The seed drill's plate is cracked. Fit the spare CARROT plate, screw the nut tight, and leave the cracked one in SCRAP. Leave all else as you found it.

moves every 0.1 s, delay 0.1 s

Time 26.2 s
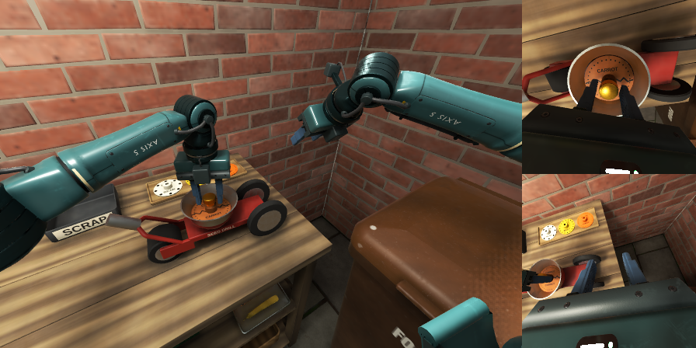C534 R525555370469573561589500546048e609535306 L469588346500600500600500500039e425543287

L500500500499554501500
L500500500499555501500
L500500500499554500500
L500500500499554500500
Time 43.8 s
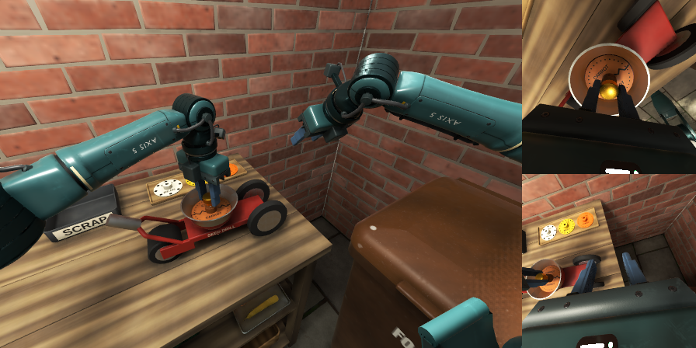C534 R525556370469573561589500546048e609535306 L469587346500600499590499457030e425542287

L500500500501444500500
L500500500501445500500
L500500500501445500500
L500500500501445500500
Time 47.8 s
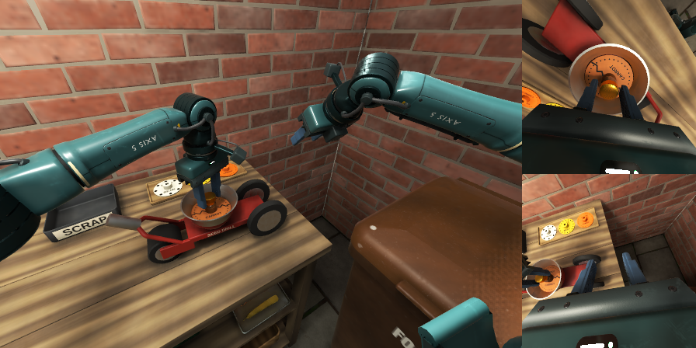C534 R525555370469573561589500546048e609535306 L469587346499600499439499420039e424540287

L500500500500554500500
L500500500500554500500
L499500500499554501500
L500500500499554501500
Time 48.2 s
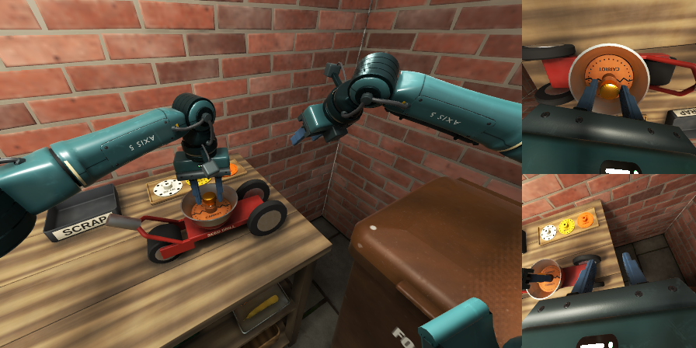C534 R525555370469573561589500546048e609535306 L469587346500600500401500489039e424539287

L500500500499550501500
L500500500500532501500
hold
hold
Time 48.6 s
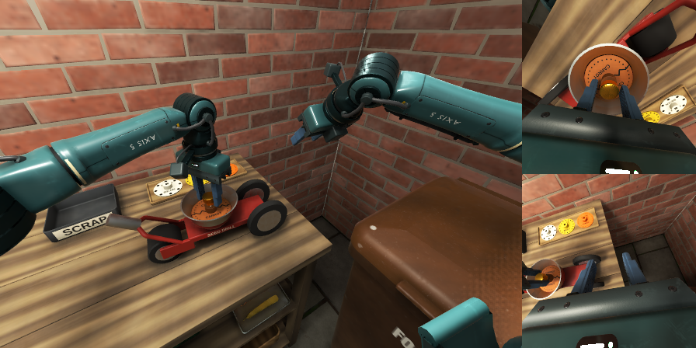C534 R525555370469573561589500546048e609535306 L469587346499600500411500546039e424539287

hold
L500500500500495500461
L500500500500488499500
L500500500500471499500
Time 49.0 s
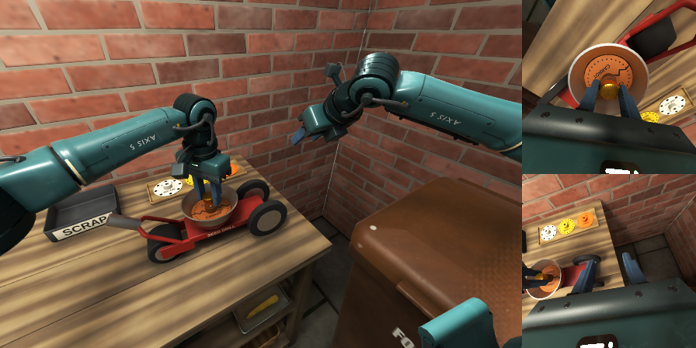C534 R525555370469573561589500546048e609535306 L469587346499600500409499541031e424539287

L500500500500455499500
L500500500500447499500e500505500
L500500500501445499500
L500500500501445499500
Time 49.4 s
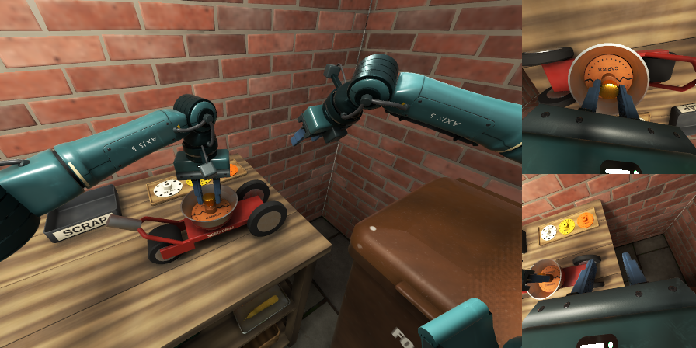C534 R525556370469573561589500546048e609535306 L469588346499600499403499476030e424541287

L500500500501445499500
L500499500501445499500
L500499500502445499500
L500499500502445499500
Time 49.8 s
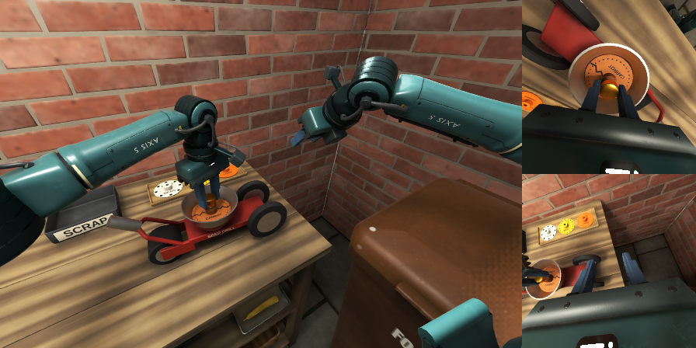C534 R525557370469573561589500546048e609535306 L469588346499600498452498412030e425541287

L500499500502446499500
L500499500503446499500
L500499500503445500500
L500499500502445500500
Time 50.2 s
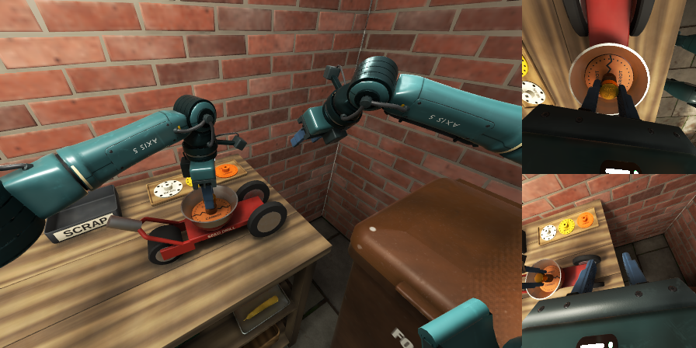C534 R525557370469573561589500546048e609535306 L469588346500600499531499405030e425542287

L500499500502445500500
L500499500502445500500
L500499500502445500500
L500499500501446500500
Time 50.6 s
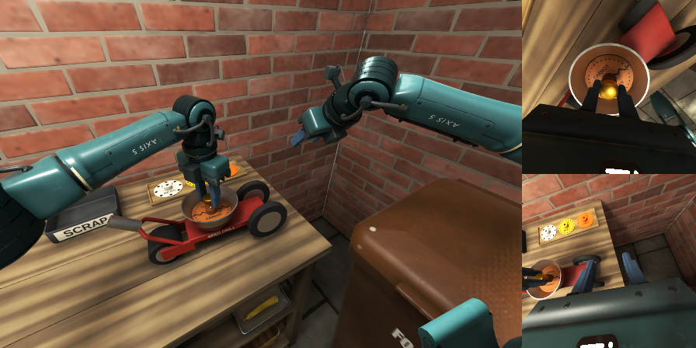C534 R525557370469573561589500546048e609535306 L469588346501600499591499459030e425543287

L500498500501446500500
L500498500501445500500
L500498500501445500500e502504501
L500498500501445500500
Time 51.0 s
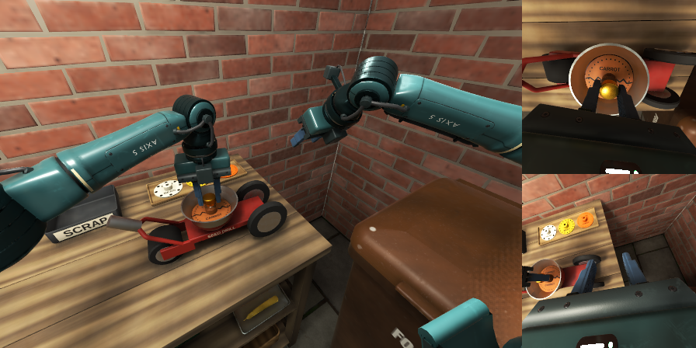C534 R525556370469573561589500546048e609535306 L469587346500600499592500538030e424543287

L500498500501445500500
L500498500501446500500
L500498500501446500500
L500498500502445499500
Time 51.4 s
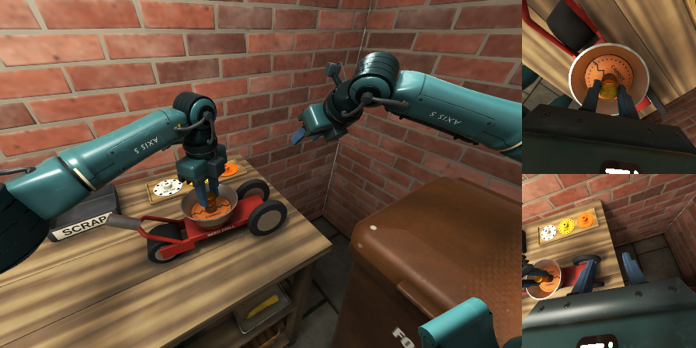C534 R525555370469573561589500546048e609535306 L469586346500600499535501594030e425544287

L500499500502445499500
L500500500501445499500
L501500500500449500500
L501500499500469500500
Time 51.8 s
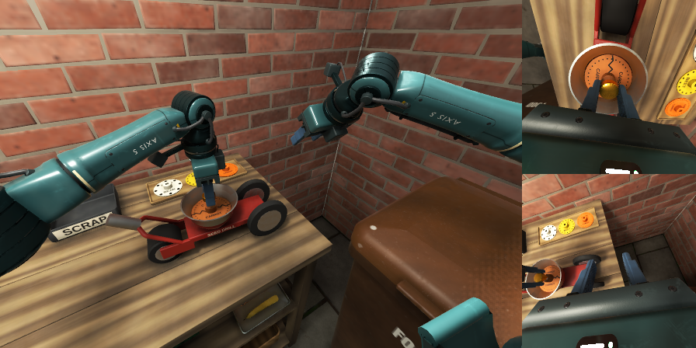C534 R525555370469573561589500546048e609535306 L469586346500600500455500589030e425544287

L500500499500489500500
hold
hold
R490505495500499500500 L500488500
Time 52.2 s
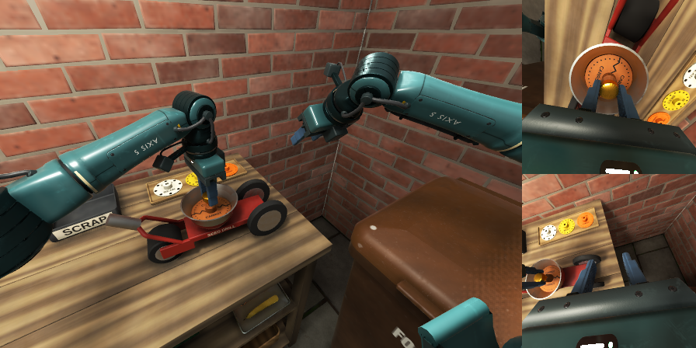C534 R525555370469573561589500546048e609535306 L469586346500600500439500579030e425545288

R478510490499497500500 L498476501
R466515486499496499500 L490471506505501500500
R458519483499495499500 L480473513510501501500e487489497
R453520481499494499500 L471480518514502502500e478495493
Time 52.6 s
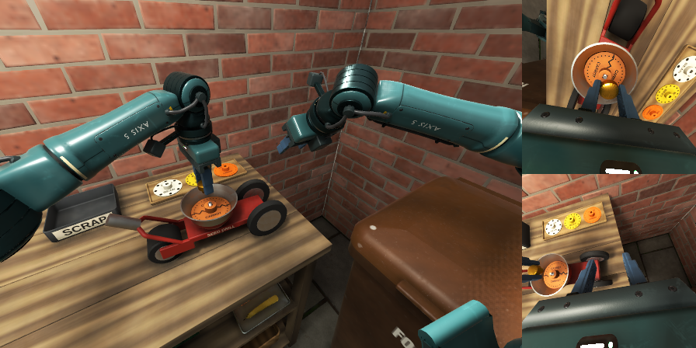C534 R514560365467574559587500550048e605535310 L466576348499600505440496580030e424540287

R454520481499494500500 L467489521516503502500
R454520480499494500500 L464493523517503502500
R454521480499494499500 L463493523518502502500
R454520481499494499500e464502519 L463492523518502502500
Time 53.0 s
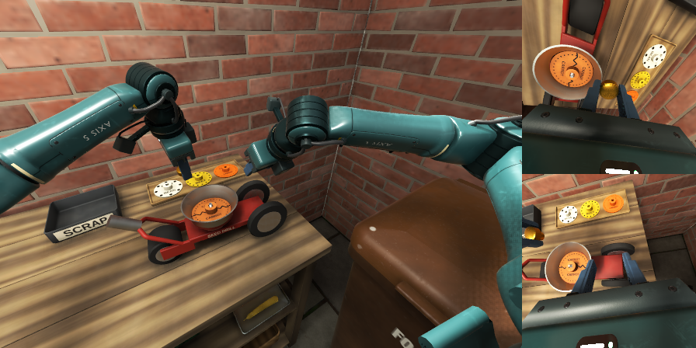C534 R494570356462575554582500558048e592536320 L451572357497596529443474578030e414540283

R455519481499494500500 L465492522517503502500
R460517483499494500500 L469492519515503502500
R466515485499495499500 L474493516513502502500
R476510490499497500500 L482496511510501501500
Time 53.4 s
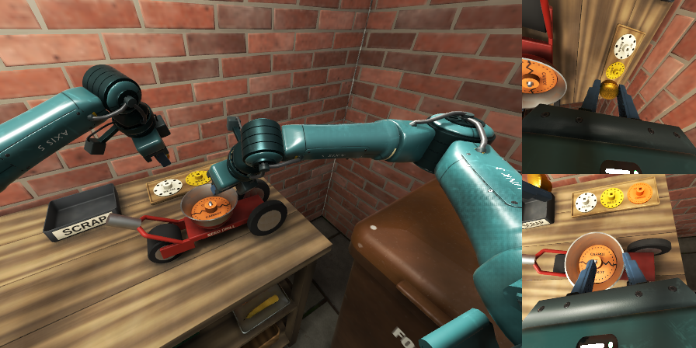C534 R476577348458576549576500565048e576537327 L437568366495586551447454571030e403542278

R486506494500498500500 L490497507506500501500
R493503497 L495498503503500501500
L498499501
R499501499
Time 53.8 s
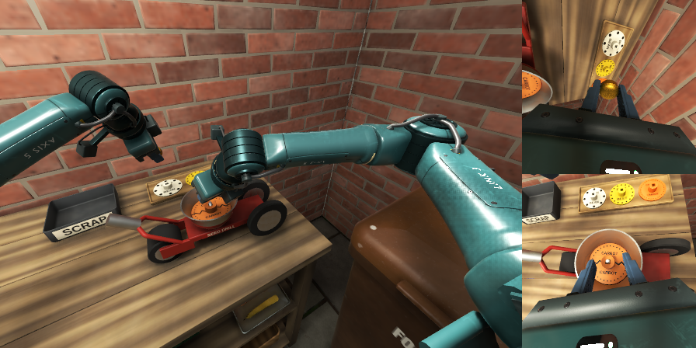C534 R470580346457577548575500566048e568539329 L432567369494581558448448568030e400543275

L500499500
R500500500
hold
L500500500
hold
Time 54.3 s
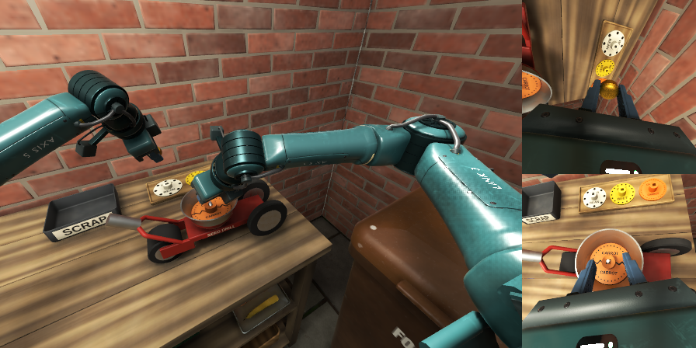C534 R470580346457577548575500566048e568539329 L432567369494581558448448568030e400543275

hold
R498507501500499500496
R495516502
R494520503
R494519503
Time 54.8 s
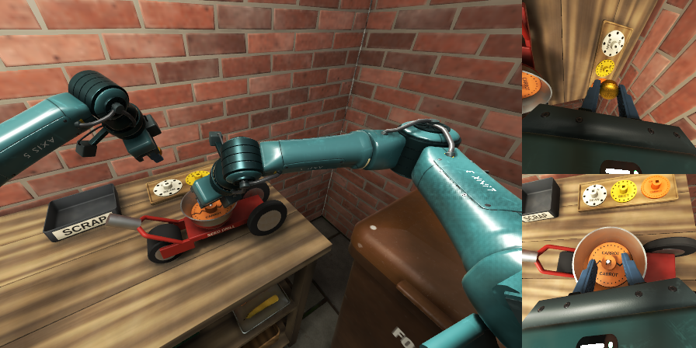C534 R468585346457577548574500567044e568541330 L432567369494581558448448568030e400543275

R496514502e497503501
R498508501e498501500 Le500502500
R498504501
R499502500
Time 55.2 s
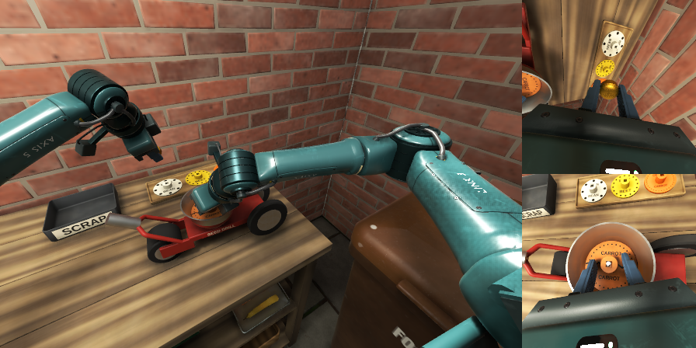C534 R467590347457577548574500567044e566543330 L432567369494581558448448568030e400544275

hold
hold
R500500500500500500460
R500500500500500500460
R500500500500500500460
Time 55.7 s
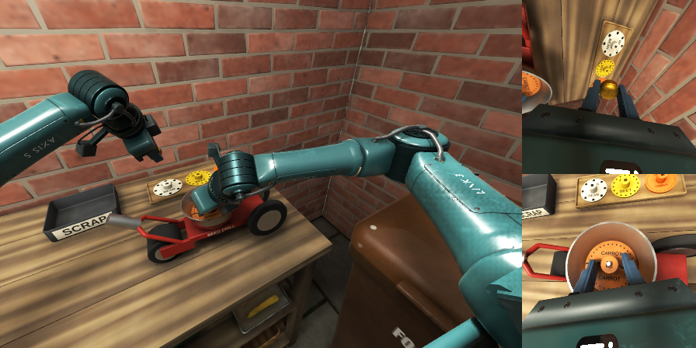C534 R467590347457577548574500567044e565544330 L432567369494581558448448568030e400544275

R500500500500500500465
hold
hold
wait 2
R500490500
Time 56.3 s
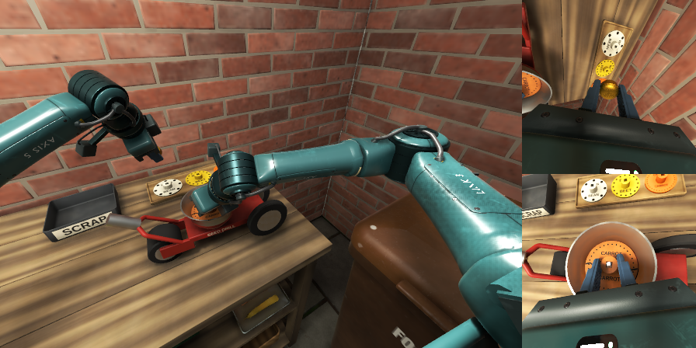C534 R467590347457577548574500567028e565544330 L432567369494581558448448568030e400544275

R500478500
R500464500
R500457500
R500459500e501478499
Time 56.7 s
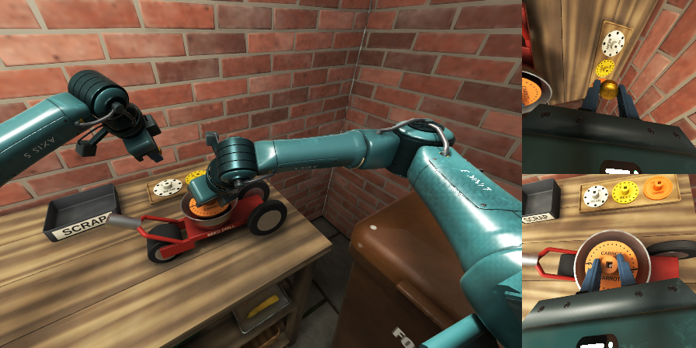C534 R467581347457577548574500567028e566540330 L432567369494581558448448568030e400544275

R500467500e501482499
R500478500e500488499
R500488500e499492499
R499494500
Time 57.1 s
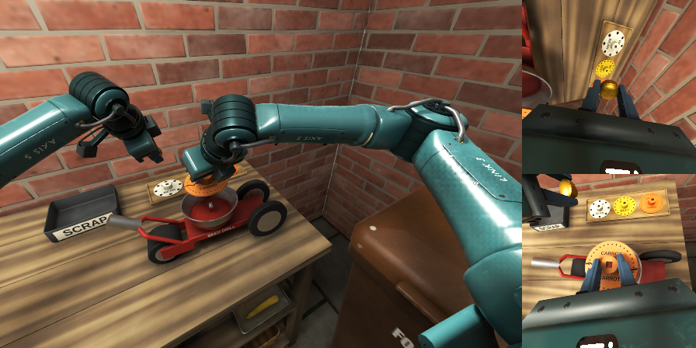C534 R467568347457577548574500567028e565533330 L432567369494581558448448568030e400544275

R500497500
hold
hold
hold
